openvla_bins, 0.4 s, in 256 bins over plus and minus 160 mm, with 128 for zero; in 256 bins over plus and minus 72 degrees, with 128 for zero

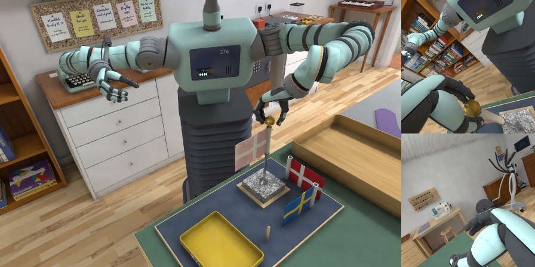R -186 -114 698, 93 35 -9, -28 54 -79, 46, tips 13 11 105, 18 69 106, 3 71 105. L 194 -36 739, 6 81 58, 90 21 -39, 30, tips 13 -18 104, 20 -60 105, 5 -61 106. Base. Camera 689, -6 -82 -57

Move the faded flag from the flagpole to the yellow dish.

169 151 135 125 100 125 106 128 136 127 128 122 127 128 125 127 127 127 128 133 190 172 98 128 128 128 128 128 128 128 128 128 128 128 128
